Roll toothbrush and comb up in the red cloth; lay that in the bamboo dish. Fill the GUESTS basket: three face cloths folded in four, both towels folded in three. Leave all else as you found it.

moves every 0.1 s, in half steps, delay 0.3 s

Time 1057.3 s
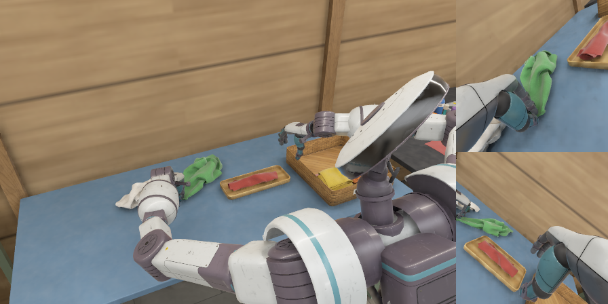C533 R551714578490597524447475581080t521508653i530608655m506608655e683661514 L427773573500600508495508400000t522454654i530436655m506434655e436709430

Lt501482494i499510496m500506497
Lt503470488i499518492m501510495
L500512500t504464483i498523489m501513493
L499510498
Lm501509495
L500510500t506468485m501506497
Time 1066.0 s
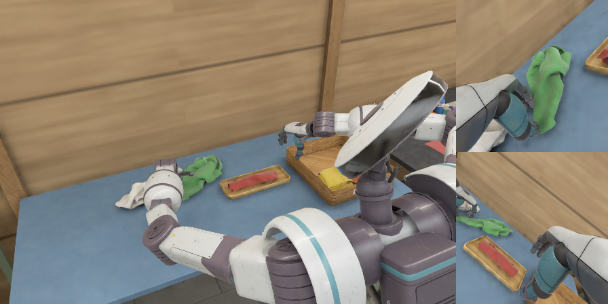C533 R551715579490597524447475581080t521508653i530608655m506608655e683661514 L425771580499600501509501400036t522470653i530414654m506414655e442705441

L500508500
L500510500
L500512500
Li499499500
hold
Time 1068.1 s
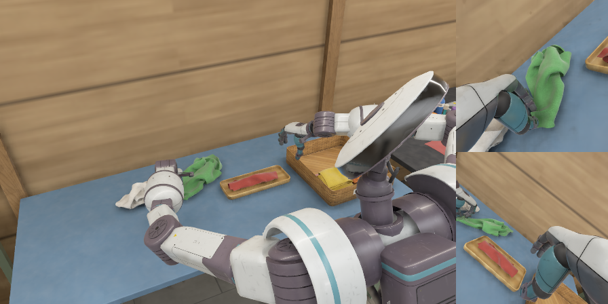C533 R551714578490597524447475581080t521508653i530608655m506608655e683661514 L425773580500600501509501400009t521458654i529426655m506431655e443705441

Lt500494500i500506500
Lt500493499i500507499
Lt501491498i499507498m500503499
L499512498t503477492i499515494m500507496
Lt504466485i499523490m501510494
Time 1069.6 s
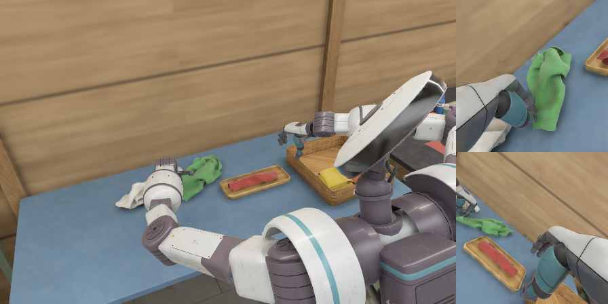C533 R551715579490597524447475581080t521508653i530608655m506608655e683662514 L425769580499600501509501400000t521449654i529431656m505444652e441705440

L501460497497508499500
L500464500497510499500
L500468500497510499500
L499478498497508499500
L499482498500506500500
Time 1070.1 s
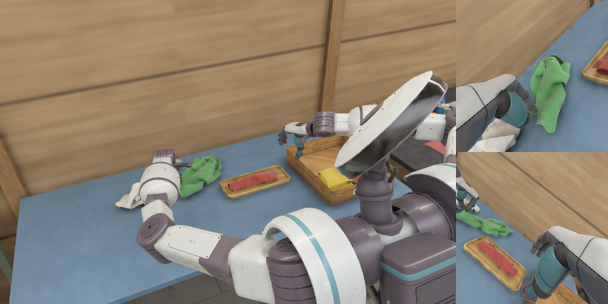C533 R551715579490597524447475581080t521508653i530608655m506608655e683661514 L425758579499600501504501400000t521449654i529431656m505444652e438701439

L500490500500504500500
hold
hold
hold
hold
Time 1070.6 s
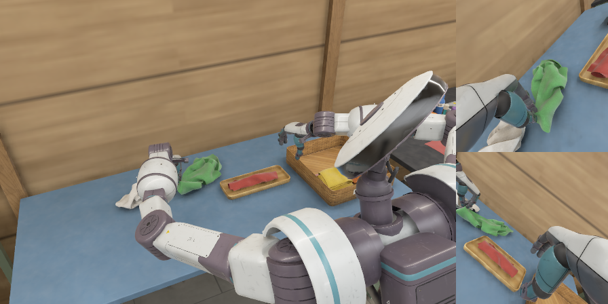C533 R551714579490597524447475581080t521508653i530608655m506608655e683661514 L425753579500600500498500400000t521449654i529431656m505444652e438698440

L503482503503500501500
L505464507505502502500
L506446508508504503500e485478496
L508436509508506503500
L510428509508506503500
L510426509511506504500
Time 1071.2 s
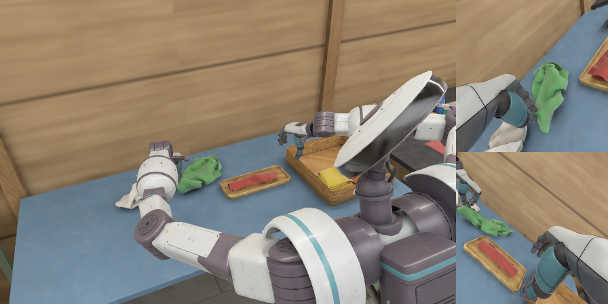C533 R551715579490597524447475581080t521508653i530608655m506608655e683661514 L426749580499600502497502400000t521449654i529431656m505444652e437697440

L509424505511506506500
L510422502511506504500
L512422501512504503500
L511424500513504505500e483478486
L510424498511504506500e483478486
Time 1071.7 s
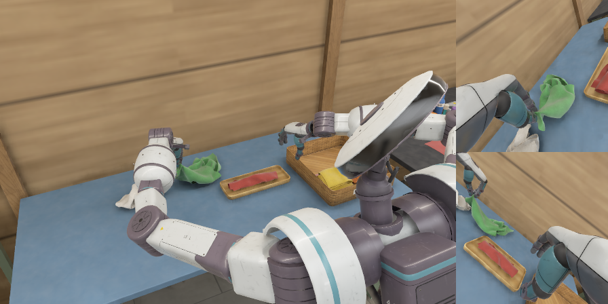C533 R551715579490597524447475581080t521508653i530608655m506608655e683661514 L428730582495599511492511401000t521449654i529431656m505444652e433692438

L512422497513504505500e484480488
L512426497514504507500
L509422496514504507500
L509424492511504506500
L509424490512504508500
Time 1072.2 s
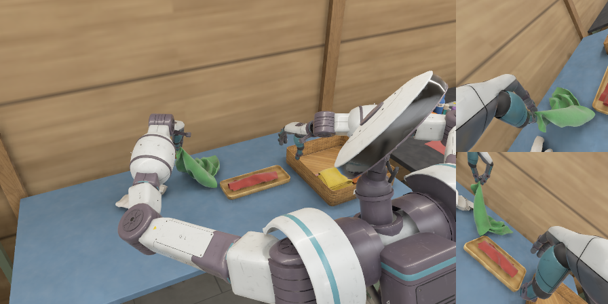C533 R551715579490597524447475581080t521508653i530608655m506608655e683662514 L431709583491597523487522403000t521449654i529431656m505444652e429687434

L507424486514504507500
L505426482514506507500e482480479
L505426476512506508500e481478476
L505426472511504506500e482480473
L505432467511504506500
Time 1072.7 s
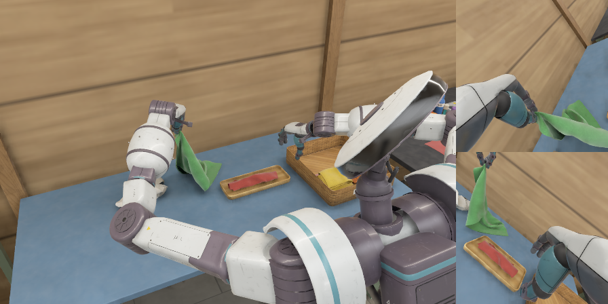C533 R551715579490597524447475581080t521508653i530608655m506608655e683661514 L433687581485592536482533407000t521449654i529431656m505444652e425682430

L505430463512504508500
L506434460512504508500
L507436457511504506500
L508440453510506507500
L510442448508506508500
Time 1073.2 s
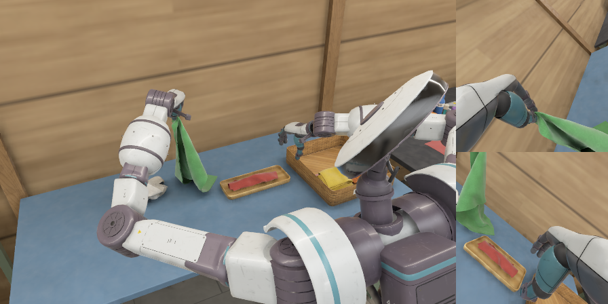C533 R551715579490597524447475581080t521508653i530608655m506608655e683661514 L435667573480586547475542413000t521449654i529431656m505444652e420677422

L511446445508506508500
L515450441508506508500e478484451
L516458436508506508500e478484446
L517462434507506506500e480486445
L519466433505506507500
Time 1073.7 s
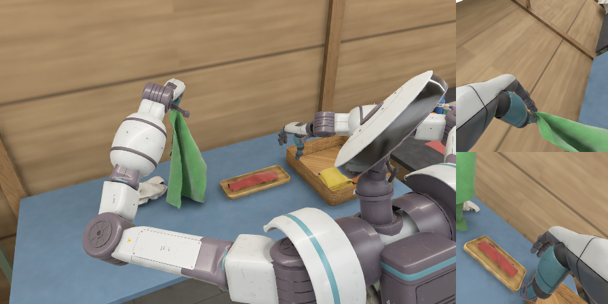C533 R551715579490597524447475581080t521508653i530608655m506608655e683661514 L437650560476579556468548418000t520449654i529431656m505444652e415674412

L520470430503504507500
L521474429502504505500
L521480429502506505500
L519484435502506504500
L515488441500504504500
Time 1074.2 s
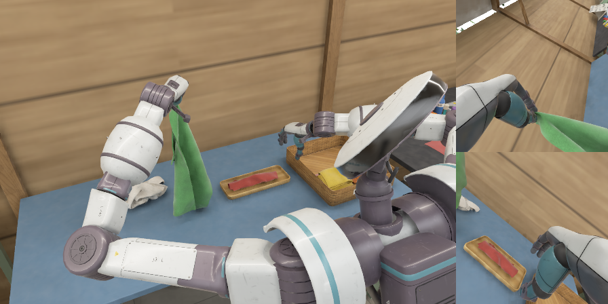C533 R551715579490597524447475581080t521508653i530608655m506608655e683661514 L441640542473573562461551423000t521449654i529431656m505444652e409670397

L512492453499504503500
L510496469
L506498484500502500500
hold
hold
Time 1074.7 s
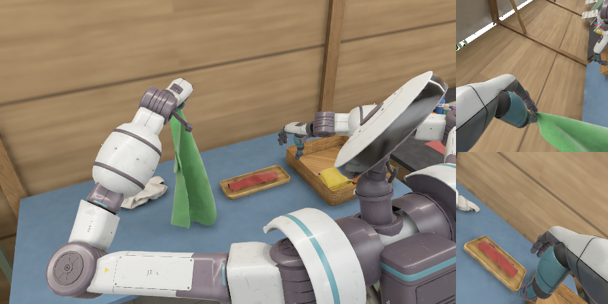C533 R551714578490597524447475581080t521508653i530608655m506608655e683661514 L446635525472571565455550426000t521449654i529431656m505444652e407668383

hold
hold
L500500500
hold
hold
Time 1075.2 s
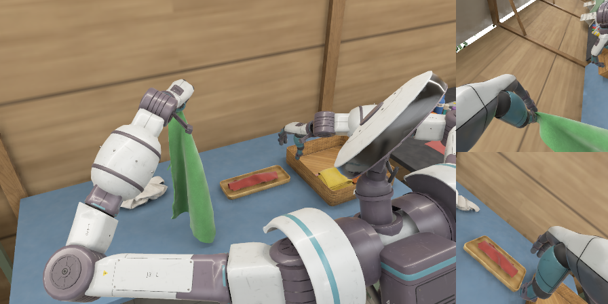C533 R551715579490597524447475581080t521508653i530608655m506608655e683661514 L447635523473571565455550426000t521449654i529431656m505444652e406668381

hold
hold
hold
hold
hold
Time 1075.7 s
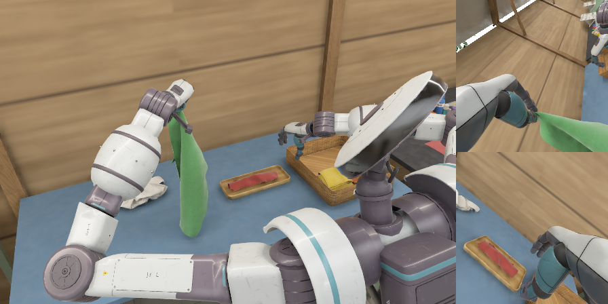C533 R551715579490597524447475581080t521508653i530608655m506608655e683661514 L447635523473571565455550426000t521449654i529431656m505444652e406668381

hold
hold
hold
hold
hold
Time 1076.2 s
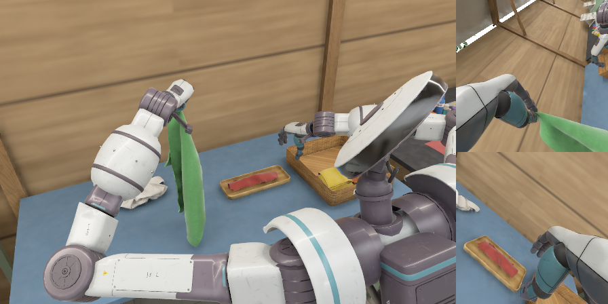C533 R551715579490597524447475581080t521508653i530608655m506608655e683661514 L447635523473571565455550426000t521449654i529431656m505444652e406668381

hold
hold
hold
hold
hold
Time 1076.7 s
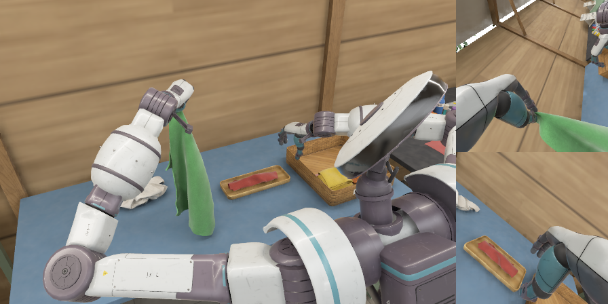C533 R551715579490597524447475581080t521508653i530608655m506608655e683661514 L447635523473571565455550426000t521449654i529431656m505444652e406668381

hold
hold
hold
hold
hold
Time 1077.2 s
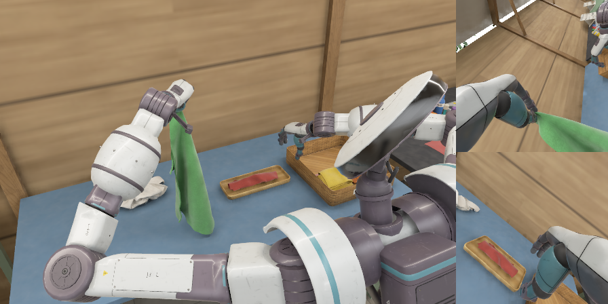C533 R551715579490597524447475581080t521508653i530608655m506608655e683661514 L447635523473571565455550426000t521449654i529431656m505444652e406668381

hold
hold
hold
hold
hold
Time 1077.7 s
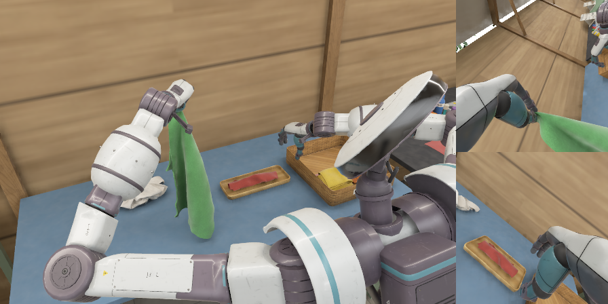C533 R551715579490597524447475581080t521508653i530608655m506608655e683661514 L447635523473571565455550426000t521449654i529431656m505444652e406668381

hold
hold
hold
hold
hold
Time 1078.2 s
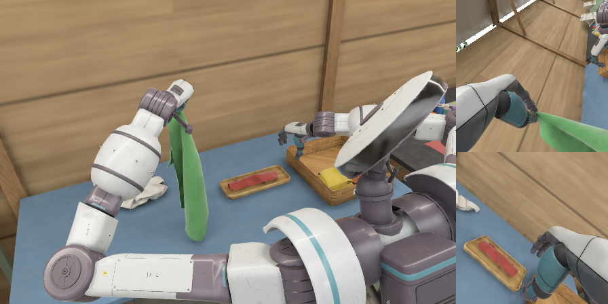C533 R551715579490597524447475581080t521508653i530608655m506608655e683661514 L447635523473571565455550426000t521449654i529431656m505444652e406668381

hold
hold
hold
hold
hold
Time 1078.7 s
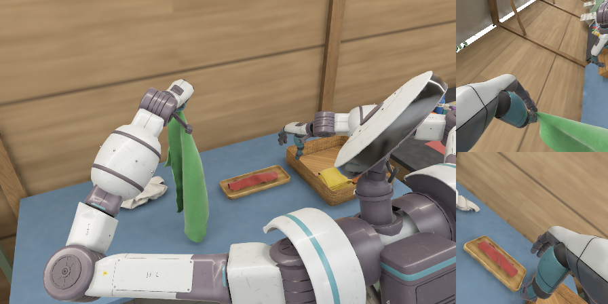C533 R551715579490597524447475581080t521508653i530608655m506608655e683661514 L447635523473571565455550426000t521449654i529431656m505444652e406668381

hold
hold
hold
hold
hold
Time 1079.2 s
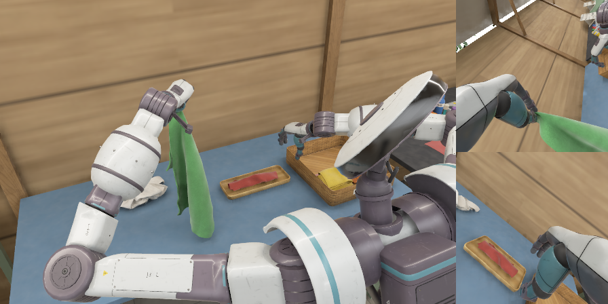C533 R551715579490597524447475581080t521508653i530608655m506608655e683661514 L447635523473571565455550426000t521449654i529431656m505444652e406668381

hold
hold
hold
hold
hold
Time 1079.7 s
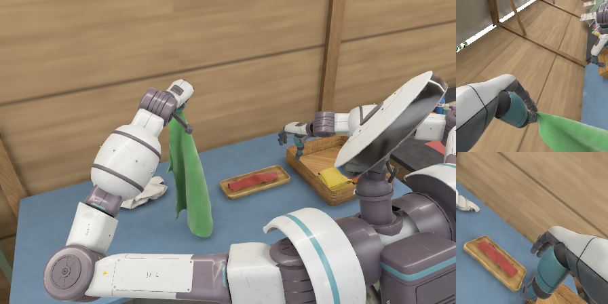C533 R551715579490597524447475581080t521508653i530608655m506608655e683661514 L447635523473571565455550426000t521449654i529431656m505444652e406668381

hold
hold
hold
hold
hold
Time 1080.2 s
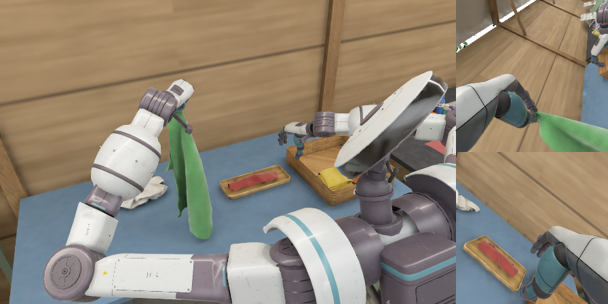C533 R551715579490597524447475581080t521508653i530608655m506608655e683661514 L447635523473571565455550426000t521449654i529431656m505444652e406668381

hold
hold
hold
hold
hold
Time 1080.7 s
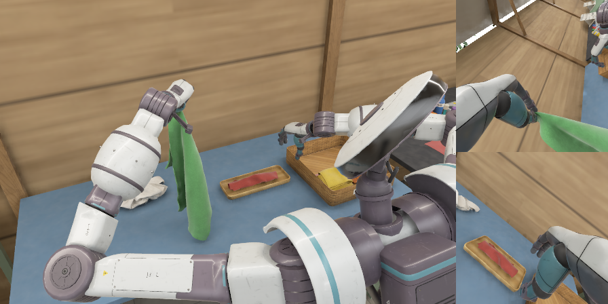C533 R551715579490597524447475581080t521508653i530608655m506608655e683661514 L447635523473571565455550426000t521449654i529431656m505444652e406668381

hold
hold
hold
hold
hold
